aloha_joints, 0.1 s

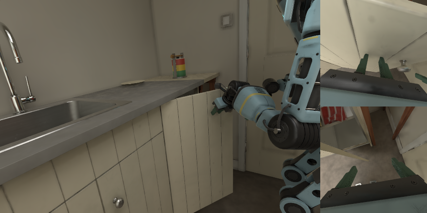R joints -7 18 -11 127 -2 -65 23, 309 -249 677, 49 0 -87, -2 -100 0, 100. L joints 29 11 -47 114 -4 -65 21, 429 -13 762, 62 -38 -69, -52 -85 -1, 31. Torso joints 428. Base. Camera 127 837 1064, 60 -75 -26, -79 -60 -12
[0.513, 0.199, -0.826, 1.990, -0.067, -1.131, 0.359, 0.28, -0.128, 0.307, -0.198, 2.223, -0.036, -1.137, 0.396, 0.91, 0.428, 0.000, 0.000, 0.000]

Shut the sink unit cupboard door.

[0.538, 0.122, -0.817, 1.911, -0.131, -1.132, 0.395, 0.28, -0.129, 0.307, -0.198, 2.223, -0.035, -1.137, 0.396, 0.91, 0.428, 0.000, 0.000, 0.000]
